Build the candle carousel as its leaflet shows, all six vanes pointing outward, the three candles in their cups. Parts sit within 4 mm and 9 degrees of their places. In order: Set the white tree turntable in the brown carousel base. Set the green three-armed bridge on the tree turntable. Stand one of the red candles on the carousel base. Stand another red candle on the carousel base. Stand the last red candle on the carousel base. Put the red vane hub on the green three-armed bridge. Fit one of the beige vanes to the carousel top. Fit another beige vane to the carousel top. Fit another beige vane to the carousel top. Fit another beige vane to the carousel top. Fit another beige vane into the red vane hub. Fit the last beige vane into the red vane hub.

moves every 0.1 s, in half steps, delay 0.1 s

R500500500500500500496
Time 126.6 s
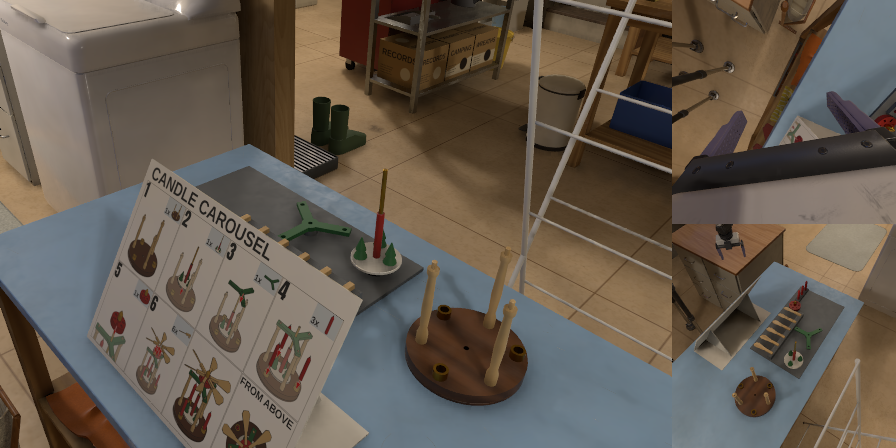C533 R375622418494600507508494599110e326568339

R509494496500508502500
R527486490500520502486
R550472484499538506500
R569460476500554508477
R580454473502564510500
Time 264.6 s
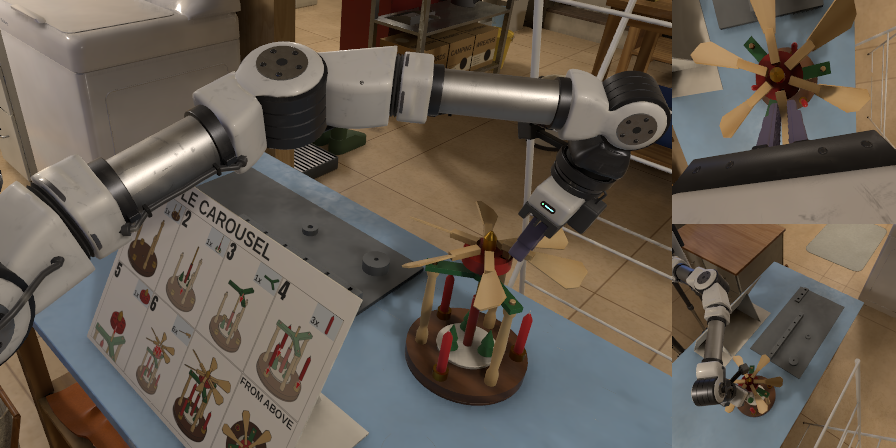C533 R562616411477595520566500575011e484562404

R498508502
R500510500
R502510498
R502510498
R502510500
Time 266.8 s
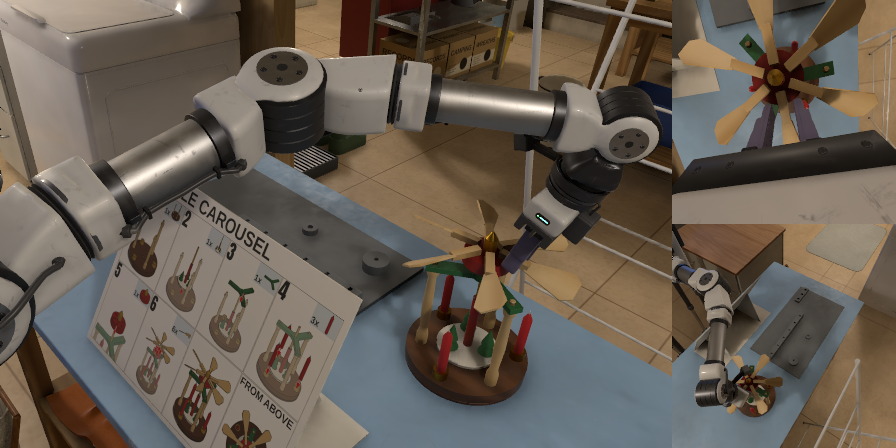C533 R562620411477595520566500575028e484564404

hold
R498478500500504500500
R491456498500510500510
R473442495500530502500
R454444493500552502519
R442450494500564502500
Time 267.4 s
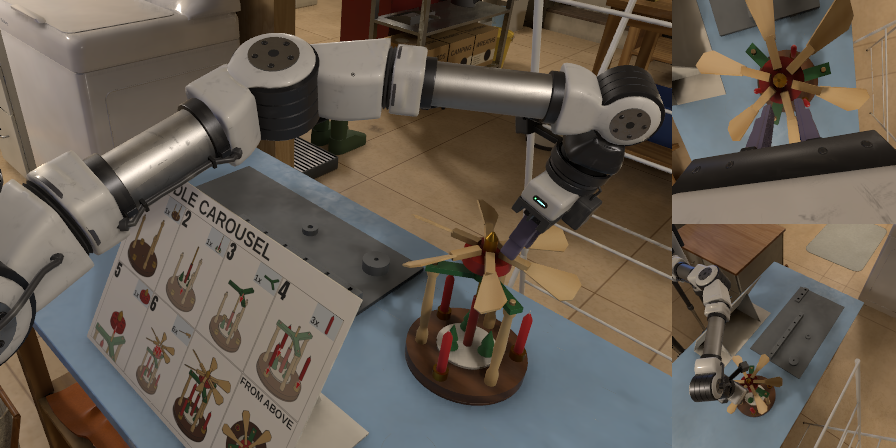C533 R558611410480595524577500564043e477556408

R441456490500566502509
R440460488500568502500
R442462487500568502509
R442464487500568502500e418490539
R442466487500566500510e421514545
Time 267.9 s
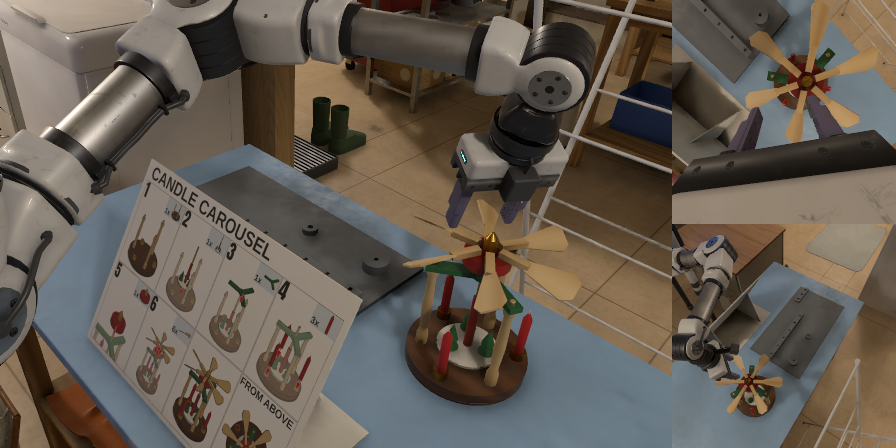C533 R543600407497594533600500508065e456547418

R443470489500566500500e421516541
R445474489502564500505
R452486487502556500500
R463496489500544500500
R480502494498524502500
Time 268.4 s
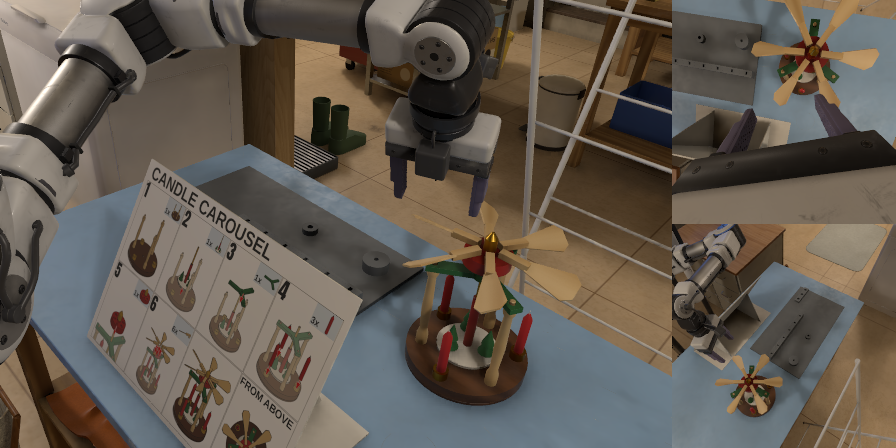C533 R529593404516594531589500454080e437550426

R494502499498508502500
hold
R500500500500500500500
hold
hold
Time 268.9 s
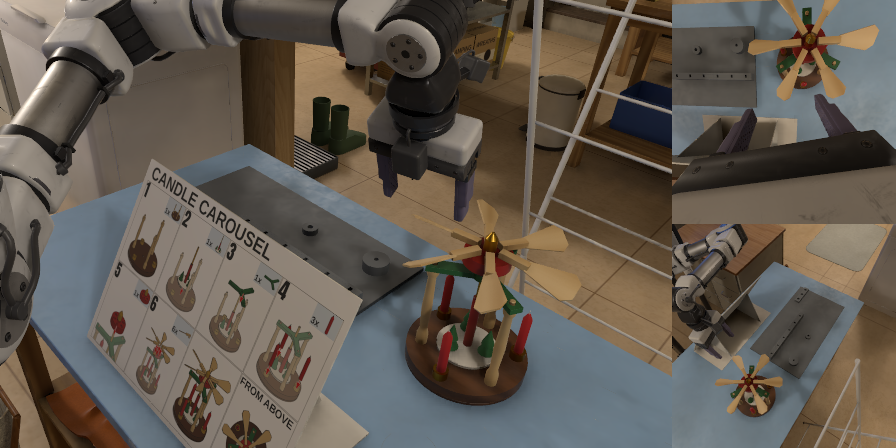C533 R527594404518594529585500447080e436550427

hold
hold
hold
hold
hold
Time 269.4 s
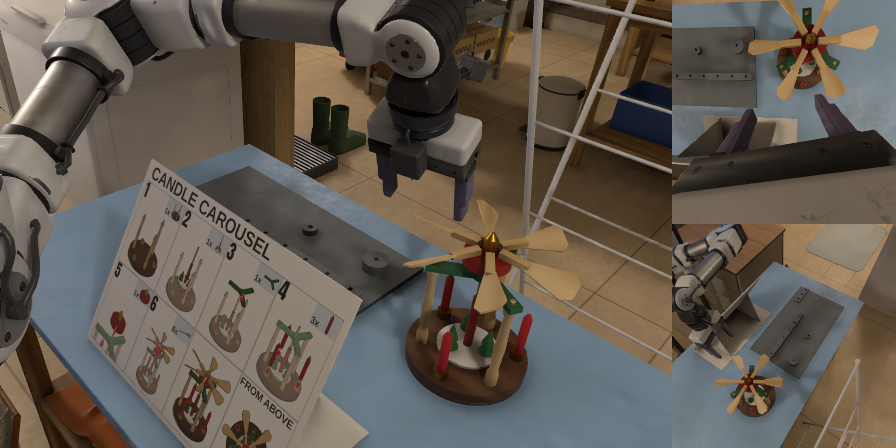C533 R527594404518594529585500448080e436550427

hold
hold
hold
hold
hold
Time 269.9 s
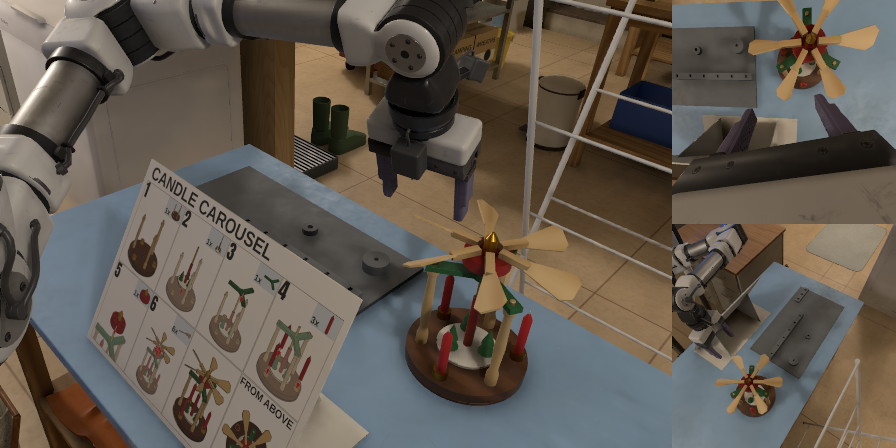C533 R527594404518594529585500448080e436550427

done
